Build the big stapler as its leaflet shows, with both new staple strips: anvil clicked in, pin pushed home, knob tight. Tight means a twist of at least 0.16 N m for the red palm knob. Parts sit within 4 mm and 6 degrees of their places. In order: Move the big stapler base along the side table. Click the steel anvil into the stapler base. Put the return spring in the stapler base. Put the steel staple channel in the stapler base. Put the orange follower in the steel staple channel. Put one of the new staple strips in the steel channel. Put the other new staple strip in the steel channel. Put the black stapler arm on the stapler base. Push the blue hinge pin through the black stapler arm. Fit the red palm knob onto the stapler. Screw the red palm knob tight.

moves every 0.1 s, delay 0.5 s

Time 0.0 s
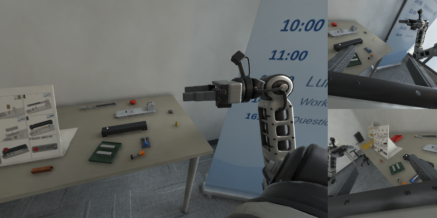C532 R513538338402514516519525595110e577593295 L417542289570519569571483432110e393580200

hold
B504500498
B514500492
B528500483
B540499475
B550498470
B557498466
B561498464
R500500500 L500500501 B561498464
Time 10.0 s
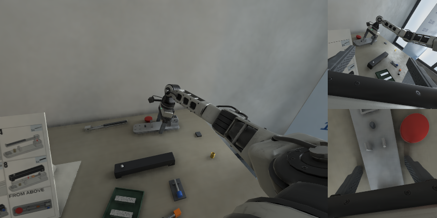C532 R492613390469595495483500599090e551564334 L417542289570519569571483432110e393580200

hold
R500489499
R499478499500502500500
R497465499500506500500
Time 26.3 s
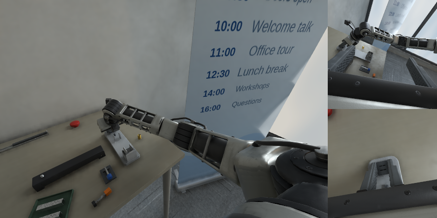C532 R431608379463582544576500565024e517571328 L417541289570519569571483432110e393579200

R500489500
R502478499
R509473498
R518474496
R530479493500500499500
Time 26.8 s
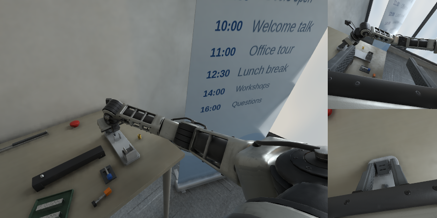C532 R431608379463582544576500565034e518571328 L417541289570519569571483432110e393579200

R540486490499500499500
R545492490
R546497489499500499500
R546503489
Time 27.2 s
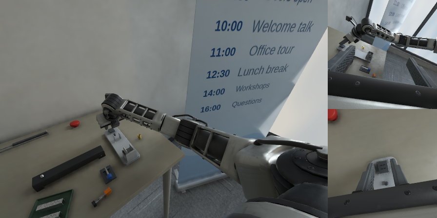C532 R433600378463582544576500565034e520569330 L417541289570519569571483432110e393579200

R543508490
R531513492
R518516495
R507511498
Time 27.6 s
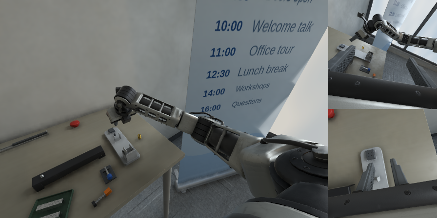C532 R448593375463582544576500565034e535570332 L417541289570519569571483432110e393579200

hold
R500501500
hold
R500502500
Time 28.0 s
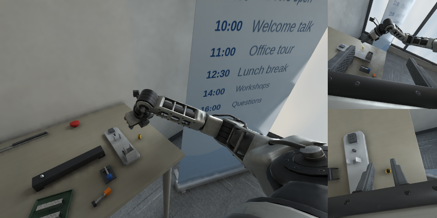C532 R465595370464582543576500565034e553571331 L417541289570519569571483432110e393579200

R500510500
R500519501499500500500
R500521501
R500519500
R500517499
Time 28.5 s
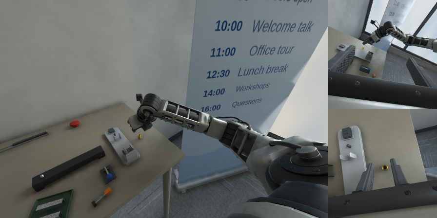C532 R467598370464583543576500565034e555571330 L417541289570519569571483432110e393579200

R500515500
R500509500
hold
hold
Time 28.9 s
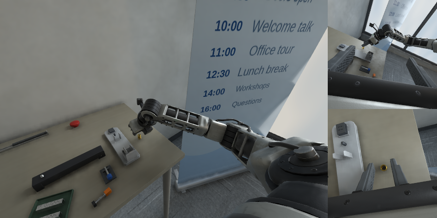C532 R467605370464583542576500565034e556573329 L417541289570519569571483432110e393579200

R500500500500500500475
hold
hold
hold
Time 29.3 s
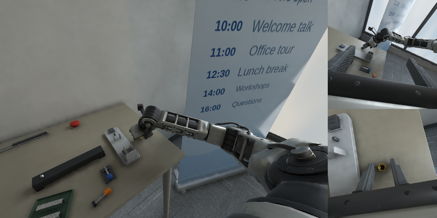C532 R467611370464583542576500565034e556575327 L417541289570519569571483432110e393579200

hold
hold
R499489500
R497477500
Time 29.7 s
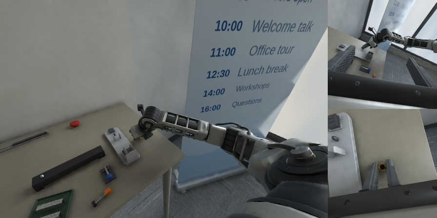C532 R467611370464583542576500565015e556575327 L417541289570519569571483432110e393579200

R489471501
R479472501
R466478501
R457485501
R453492502
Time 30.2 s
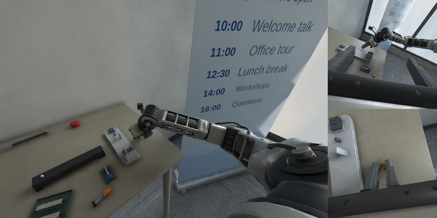C532 R467608370464583542576500565014e556575327 L417541289570519569571483432110e393579200

R454499502
R465507501
R479512500
R491509500
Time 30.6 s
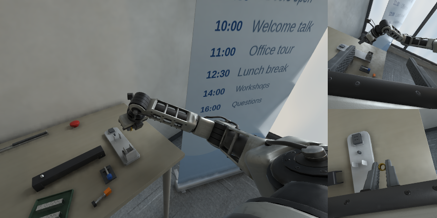C532 R453596370464583542576500565014e540572331 L417541289570519569571483432110e393579200

R497504500
R500501500
hold
R501501500
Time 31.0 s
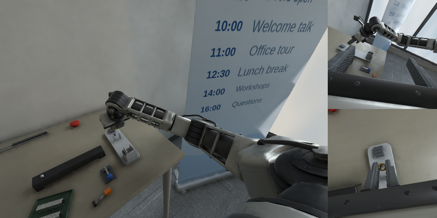C532 R439598371464583542576500565014e527571331 L417541289570519569571483432110e393579200

R500506500
R500512500
R500513500
R500510500
R501509500
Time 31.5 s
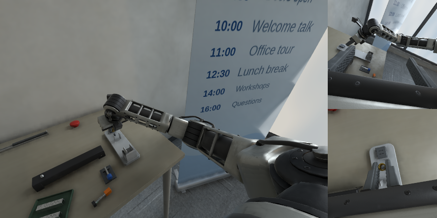C532 R437599371464583542576500565014e525571330 L417541289570519569571483432110e393579200

R501510500
hold
R500502500
hold
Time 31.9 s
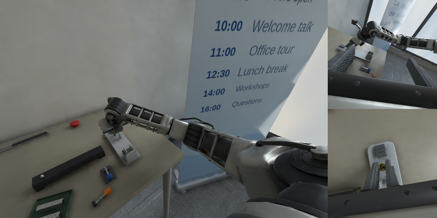C532 R437603371464583542576500565014e525573329 L417541289570519569571483432110e393579200

hold
R500500500500500500511
hold
hold
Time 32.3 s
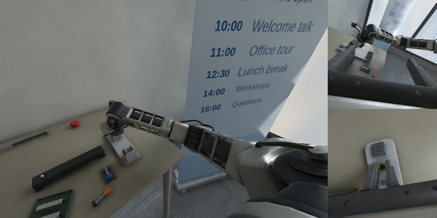C532 R438607371464583542576500565014e526574329 L417541289570519569571483432110e393579200

hold
R500500500
hold
hold
R500489500
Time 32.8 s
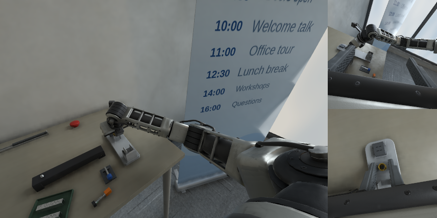C532 R438607371464583542576500565025e526574329 L417541289570519569571483432110e393579200

R500476500500501500503
R501462501500504500500e492489505
R503454501499508499500
R506450501499513500500
R510450502499517500504e491470511
R514452502499518500500e497460515
R518453503499518500500e502456515
